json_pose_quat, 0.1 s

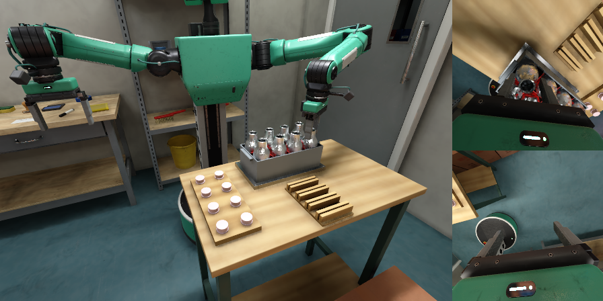R 441 -536 257, 0 0 -100, 0 -100 0, 110. L 542 230 143, 1 0 -100, 56 -83 0, 52. Base. Camera 1134 -253 466, -85 23 -48, 29 96 -4
{"right": {"position": [0.441, -0.536, 0.257], "rotation": [0.001, -1.000, 0.000, 0.001], "gripper": 0.110}, "left": {"position": [0.542, 0.230, 0.143], "rotation": [0.000, 0.955, 0.295, 0.003], "gripper": 0.052}, "base": [0.000, 0.000, 0.000]}

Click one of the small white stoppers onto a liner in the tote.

{"right": {"position": [0.440, -0.536, 0.257], "rotation": [0.000, -1.000, 0.000, 0.001]}, "left": {"position": [0.541, 0.230, 0.147], "rotation": [0.001, 0.955, 0.295, 0.004]}}
